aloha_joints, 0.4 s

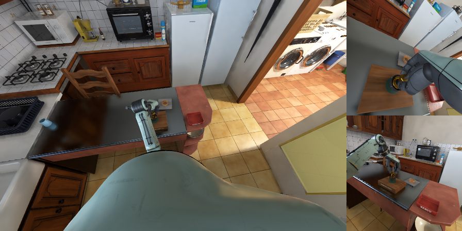R joints -9 15 108 -22 -93 31, 640 24 140, -1 -1 -100, 87 -49 0, 21, tips 20 36 148, 27 75 150, 5 77 149, -16 72 145. Torso joints 723. Camera 100 -16 852, 55 -13 -82, -23 -97 0
[-0.150, 0.266, 1.883, -0.381, -1.615, 0.534, 0.18, 0.020, 0.036, 0.148, 0.027, 0.075, 0.150, 0.005, 0.077, 0.149, -0.016, 0.072, 0.145, 0.723]

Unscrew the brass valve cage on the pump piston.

[0.017, 0.240, 1.919, 0.062, -1.519, -0.092, 0.04, 0.024, 0.075, 0.132, 0.026, 0.051, 0.141, 0.006, 0.064, 0.144, -0.016, 0.070, 0.145, 0.723]
